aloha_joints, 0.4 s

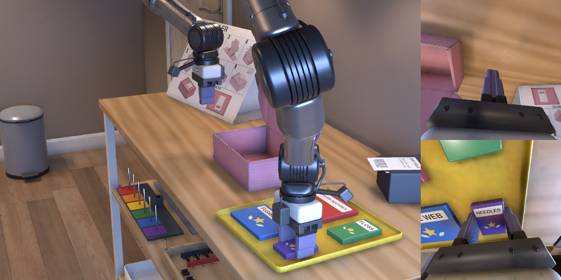R joints -4 58 -65 102 23 -49 56, 160 -345 18, 0 0 -100, 9 -100 0, 49. L joints 15 62 -75 125 29 -69 71, 210 275 142, 0 0 -100, 1 100 0, 0. Torso joints 674. Base. Camera -397 -1339 645, 34 88 -34, 93 -36 -1
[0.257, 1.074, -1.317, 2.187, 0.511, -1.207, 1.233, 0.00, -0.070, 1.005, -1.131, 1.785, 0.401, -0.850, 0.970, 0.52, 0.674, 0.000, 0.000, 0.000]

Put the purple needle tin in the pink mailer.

[0.257, 1.076, -1.317, 2.187, 0.512, -1.207, 1.233, 0.00, -0.076, 1.130, -1.085, 2.091, 0.430, -1.036, 1.048, 0.46, 0.674, 0.000, 0.000, 0.000]
